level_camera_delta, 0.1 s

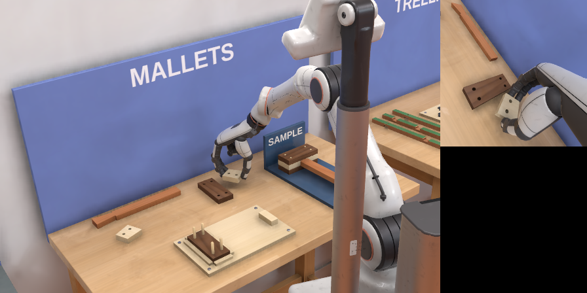R -11 921 1638, 1 100 1, -88 0 47, 50, tips 21 31 177, 33 102 178, 9 102 178, -14 58 82, -31 58 74. Base. Camera 973, -3 45 89, 100 6 0

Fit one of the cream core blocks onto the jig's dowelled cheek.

R493487447499482500485t502524495i499487497m499489497r500501498l500501498 B500500500
